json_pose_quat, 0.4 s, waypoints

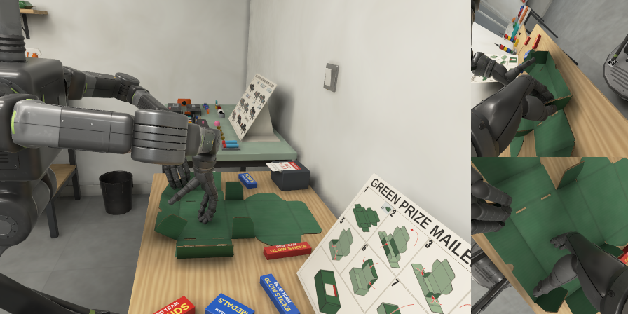R 406 -26 833, -63 -14 -77, 72 27 -64, 96, tips 15 -13 123, 21 107 124, 4 105 125, -13 107 122, -28 104 102. L 380 123 842, 22 -7 -97, 9 99 -5, 0, tips 16 -39 125, 22 -51 124, 4 -51 125, -13 -50 122, -27 -50 109. Base. Camera 342 -895 1325, 21 91 -35, 98 -21 4
{"right": {"position": [0.406, -0.026, 0.833], "rotation": [0.228, -0.549, -0.764, 0.253], "gripper": 0.096, "thumb": [0.015, -0.013, 0.123], "index": [0.021, 0.107, 0.124], "middle": [0.004, 0.105, 0.125], "ring": [-0.013, 0.107, 0.122], "little": [-0.028, 0.104, 0.102]}, "left": {"position": [0.380, 0.123, 0.842], "rotation": [0.112, 0.040, 0.992, -0.031], "gripper": 0.000, "thumb": [0.016, -0.039, 0.125], "index": [0.022, -0.051, 0.124], "middle": [0.004, -0.051, 0.125], "ring": [-0.013, -0.050, 0.122], "little": [-0.027, -0.050, 0.109]}, "base": [0.000, 0.000, 0.000]}

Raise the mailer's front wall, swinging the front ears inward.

{"right": {"position": [0.402, -0.027, 0.821], "rotation": [0.245, -0.540, -0.760, 0.265], "index": [0.021, 0.106, 0.124], "middle": [0.004, 0.125, 0.120], "ring": [-0.013, 0.123, 0.115], "little": [-0.028, 0.104, 0.103]}, "left": {"position": [0.401, 0.120, 0.841], "rotation": [-0.038, 0.043, 0.998, -0.024], "thumb": [0.018, -0.068, 0.112], "index": [0.020, -0.041, 0.120], "middle": [0.005, -0.043, 0.121], "ring": [-0.012, -0.043, 0.119]}}
